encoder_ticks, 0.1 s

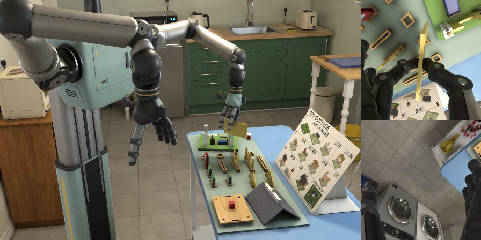R joints 138 40 -130 111 -73 31 62, 496 -253 1242, 0 0 -100, 0 100 0, 126, tips 0 -75 145, 23 74 147, 0 74 147, -23 74 147. L joints 74 97 -96 103 -68 3 5, 324 558 983, 0 -10 -99, 1 99 -10, 0, tips 0 10 144, 23 -79 145, 0 -7 146, -23 -78 145. Torso joints 885. Base. Camera 1115 -977 1722, -54 75 -39, 82 57 -3
3623,2505,573,3307,1218,2402,2759,126,0,-75,145,23,74,147,0,74,147,-23,74,147,2896,3148,951,3220,1277,2079,2107,0,0,10,144,23,-79,145,0,-7,146,-23,-78,145,885,0,0,2048

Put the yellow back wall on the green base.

3622,2505,573,3307,1218,2401,2760,126,0,-75,145,23,74,147,0,74,147,-23,74,147,2942,3258,898,3297,1294,2065,2236,0,0,-1,140,23,-77,145,0,12,136,-23,-78,145,886,0,0,2048
